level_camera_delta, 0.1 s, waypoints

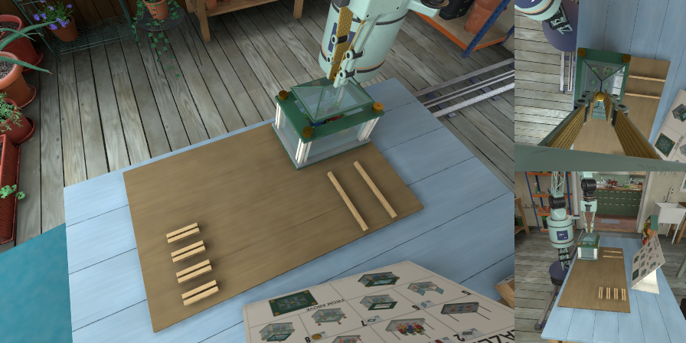R 193 426 521, 0 100 0, 38 0 -92, 20. Base. Camera 680, -1 86 50, 100 1 0

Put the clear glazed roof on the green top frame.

R501509500500501500480 B500500500
